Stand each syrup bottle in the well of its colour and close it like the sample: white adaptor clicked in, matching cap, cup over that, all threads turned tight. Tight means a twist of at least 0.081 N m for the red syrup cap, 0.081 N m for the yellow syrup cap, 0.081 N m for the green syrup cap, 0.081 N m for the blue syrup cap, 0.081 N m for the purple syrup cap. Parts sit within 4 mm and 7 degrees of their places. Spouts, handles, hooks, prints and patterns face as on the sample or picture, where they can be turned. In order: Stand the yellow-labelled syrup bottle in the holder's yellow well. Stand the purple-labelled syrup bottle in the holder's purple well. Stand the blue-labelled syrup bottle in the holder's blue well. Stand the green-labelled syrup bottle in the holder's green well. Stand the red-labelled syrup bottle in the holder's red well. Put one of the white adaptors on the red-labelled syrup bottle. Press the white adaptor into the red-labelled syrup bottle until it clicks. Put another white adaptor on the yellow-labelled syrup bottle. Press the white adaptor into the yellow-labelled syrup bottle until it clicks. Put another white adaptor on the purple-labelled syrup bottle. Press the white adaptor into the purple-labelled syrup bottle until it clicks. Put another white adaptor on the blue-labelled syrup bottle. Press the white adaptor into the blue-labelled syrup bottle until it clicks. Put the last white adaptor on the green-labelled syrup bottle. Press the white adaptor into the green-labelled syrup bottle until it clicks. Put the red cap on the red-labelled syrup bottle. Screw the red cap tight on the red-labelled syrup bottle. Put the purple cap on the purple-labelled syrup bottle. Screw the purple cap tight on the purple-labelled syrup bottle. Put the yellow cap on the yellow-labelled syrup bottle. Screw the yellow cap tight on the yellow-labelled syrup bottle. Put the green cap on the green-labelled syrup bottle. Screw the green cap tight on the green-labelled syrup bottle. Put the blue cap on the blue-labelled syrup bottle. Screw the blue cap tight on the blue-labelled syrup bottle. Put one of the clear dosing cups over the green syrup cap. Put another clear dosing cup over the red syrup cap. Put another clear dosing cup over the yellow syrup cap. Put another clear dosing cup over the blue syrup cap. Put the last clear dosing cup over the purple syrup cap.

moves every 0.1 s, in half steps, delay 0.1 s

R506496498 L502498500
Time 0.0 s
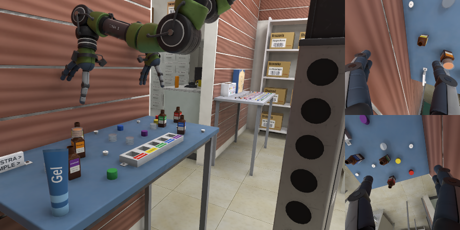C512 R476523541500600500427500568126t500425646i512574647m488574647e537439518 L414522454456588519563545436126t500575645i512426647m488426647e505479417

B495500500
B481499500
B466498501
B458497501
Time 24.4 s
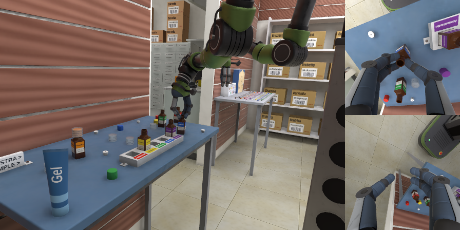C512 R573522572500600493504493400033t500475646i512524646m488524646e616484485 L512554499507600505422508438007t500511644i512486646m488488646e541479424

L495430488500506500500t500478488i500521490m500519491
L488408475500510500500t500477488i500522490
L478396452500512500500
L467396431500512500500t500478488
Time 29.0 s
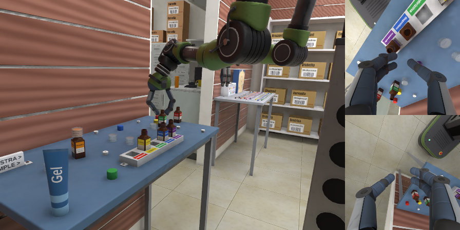C512 R573522572500600493504493400033t500475646i512524646m488524646e616484485 L491545477510599501402510485021t500519645i512481646m488481646e543484402

L497494622502524502500
L497494622502524502500
L497494622502524500500
L495498620502524500500
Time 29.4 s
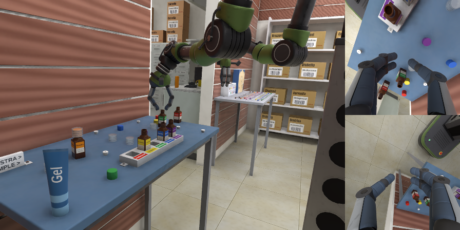C512 R573522572500600493504493400033t500475646i512524646m488524646e616484485 L490544499509600500400509499023t500521645i512481646m488480647e537480419

L495500612502524502500
L497504596502524502500
L498508578502522502500
L500514552502518500500
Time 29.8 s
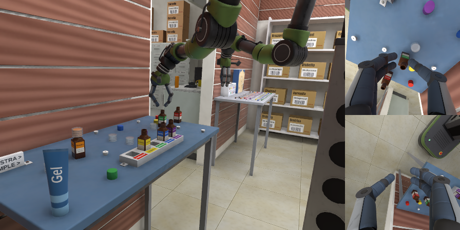C512 R573522572500600493504493400033t500475646i512524646m488524646e616484485 L489544519508600498401509514023t500521645i512481646m488480647e532471437

L500516528
L499512510502506500500
hold
hold
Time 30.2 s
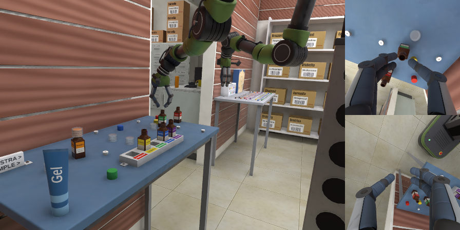C512 R573522572500600493504493400033t500475646i512524646m488524646e616484485 L489547526508600498403509522023t500521645i512481646m488480647e530466445

hold
L500512498
L500524498
L500532498
